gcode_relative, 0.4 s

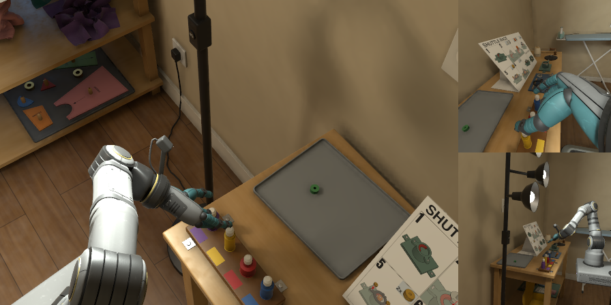R 382 22 211, 73 -14 -67, -19 -98 0, 41, tips 13 3 104, 13 76 105, 5 37 62. Base. Camera 33 -413 1214, 37 43 -83, 76 -66 0

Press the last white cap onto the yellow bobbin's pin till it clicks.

M2
